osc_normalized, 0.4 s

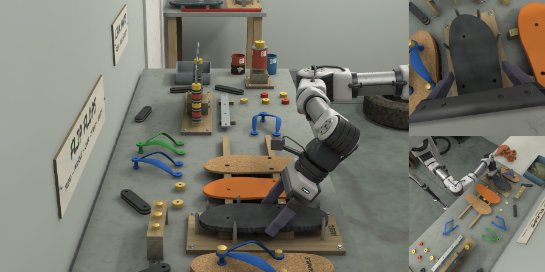R 759 281 46, 58 -4 -81, -8 -100 -1, 110. Camera 975 1447 711, -6 -92 -38, -100 7 0

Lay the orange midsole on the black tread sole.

[-0.015, -0.126, 0.278, 0.000, 0.000, -0.007, -1.00]
